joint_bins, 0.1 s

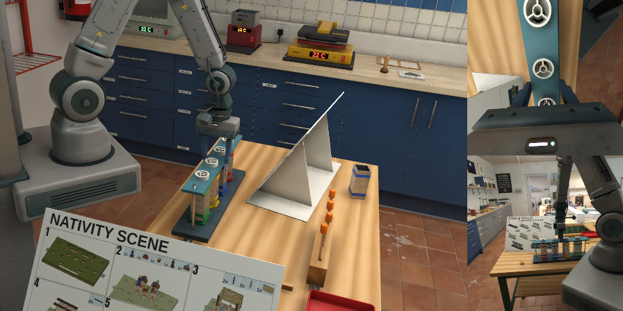R joints 1 22 -28 133 23 28 93, 383 -154 149, 1 0 -100, -64 77 0, 56. Torso joints 575. Base. Camera -248 -1070 714, 54 71 -45, 82 -57 8

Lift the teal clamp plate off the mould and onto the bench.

124 123 123 127 122 134 133 105 128 128 128 128
